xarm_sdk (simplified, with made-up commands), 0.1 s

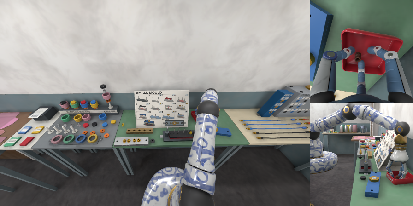R 585 -328 25, -1 1 -100, 97 -24 -1, 37, tips 0 -26 147, 23 13 147, -24 14 147. Base. Camera 24 141 702, 76 -9 -65, -11 -99 0
arm.set_servo_cartesian([584.9, -327.7, 24.6, -179.6, -0.2, 76.1])
arm.set_gripper_position(222)
arm.move_thumb(0.0, -26.4, 146.8)
arm.move_index(22.6, 13.0, 146.8)
arm.move_middle(-23.6, 13.5, 147.0)
base.move(0.0, 0.0, 0.0)

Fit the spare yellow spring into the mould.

arm.set_servo_cartesian([585.1, -327.8, 32.3, -179.6, -0.2, 76.1])
arm.set_gripper_position(221)
arm.move_thumb(0.0, -26.9, 146.8)
arm.move_index(22.7, 13.1, 146.7)
arm.move_middle(-23.9, 13.5, 146.4)
base.move(0.1, 0.0, 0.0)
